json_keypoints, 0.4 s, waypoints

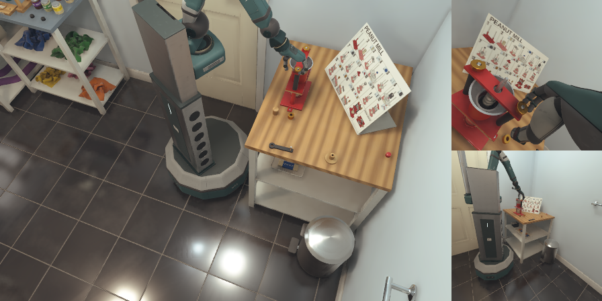R 303 -355 1006, 0 0 -100, 53 -85 0, 48, tips 16 16 125, 25 83 126, 6 75 125. Base. Camera -533 -1038 2125, 28 43 -86, 78 -62 -6
{"arm": {"points": [303.0, -355.0, 1126.3, 285.3, -326.3, 1006.3, 321.5, -383.8, 1006.4], "thumb": [15.6, 15.8, 124.7], "index": [25.1, 82.9, 125.7], "middle": [5.7, 74.7, 124.9]}, "base": [0.0, 0.0, 0.000]}

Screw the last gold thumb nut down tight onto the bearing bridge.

{"arm": {"points": [306.1, -369.1, 1125.1, 289.6, -341.9, 1005.2, 322.9, -395.8, 1005.1], "thumb": [15.2, 16.1, 124.6], "index": [22.7, 73.2, 124.8], "middle": [6.3, 75.9, 124.8]}, "base": [0.1, 0.0, 0.001]}
